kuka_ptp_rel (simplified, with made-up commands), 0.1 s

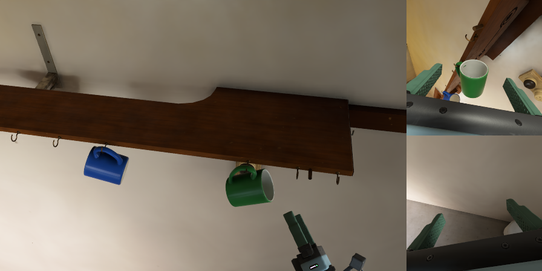R joints 17 48 -9 135 -131 79 19, 444 -249 1263, 69 30 -66, 41 -91 1, 110. L joints 156 24 -127 132 -141 116 55, 416 208 1654, 76 53 38, 55 -22 -80, 110. Torso joints 542. Camera -138 274 2421, 71 17 -69, 21 -98 -4

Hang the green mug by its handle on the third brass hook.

END
